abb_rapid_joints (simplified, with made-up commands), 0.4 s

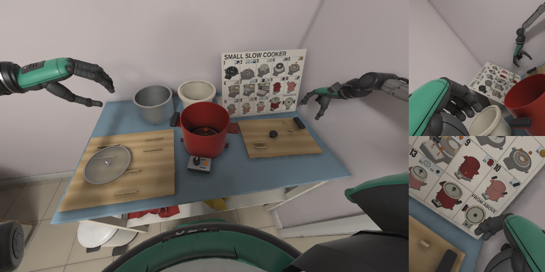R joints 48 84 -54 78 92 -43 -7, 499 -570 106, 0 0 -100, 100 -4 0, 88, tips 15 -5 124, 24 98 125, 6 98 125, -10 40 66, -22 40 59. L joints 26 35 10 109 101 -86 -43, 451 205 293, 20 -55 -81, -26 77 -59, 40, tips 15 -19 124, 20 -74 125, 4 -74 125, -12 -75 122, -27 -77 109. Torso joints 315. Base. Head -9 48. Camera 102 -12 514, 61 -10 -79, -16 -99 1
T_ROB_R: MoveAbsJ [47.9,83.8,-53.9,77.7,91.6,-43.3,-6.8], v10, fine, tool0;
T_ROB_R: g_MoveTo 88.2;
T_ROB_R: Set_thumb [14.7,-4.7,124.0];
T_ROB_R: Set_index [23.8,98.4,125.4];
T_ROB_R: Set_middle [6.4,98.5,124.9];
T_ROB_R: Set_ring [-10.0,39.9,66.1];
T_ROB_R: Set_little [-21.8,39.6,59.3];
T_ROB_L: MoveAbsJ [25.9,35.1,10.4,108.6,100.6,-86.1,-42.5], v10, fine, tool0;
T_ROB_L: g_MoveTo 40.1;
T_ROB_L: Set_thumb [14.8,-18.9,123.9];
T_ROB_L: Set_index [20.5,-73.9,125.1];
T_ROB_L: Set_middle [3.6,-74.2,125.2];
T_ROB_L: Set_ring [-12.2,-75.0,121.9];
T_ROB_L: Set_little [-27.1,-76.9,109.0];
Set_torso [315.0];
Set_base [0.0,0.0,0.0];
Set_head [-9.0,48.5];

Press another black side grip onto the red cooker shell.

T_ROB_R: MoveAbsJ [44.0,83.5,-56.0,79.2,91.3,-37.4,-4.9], v100, fine, tool0;
T_ROB_R: g_MoveTo 84.2;
T_ROB_R: Set_thumb [14.7,-2.7,124.0];
T_ROB_R: Set_index [23.8,96.4,125.4];
T_ROB_R: Set_middle [6.4,96.5,124.9];
T_ROB_R: Set_ring [-10.0,39.8,66.2];
T_ROB_R: Set_little [-21.6,39.6,59.4];
T_ROB_L: g_MoveTo 40.3;
T_ROB_L: Set_thumb [14.8,-18.3,123.8];
T_ROB_L: Set_index [20.5,-73.4,125.0];
T_ROB_L: Set_little [-27.2,-77.2,109.0];
Set_base [0.1,-0.1,0.0];
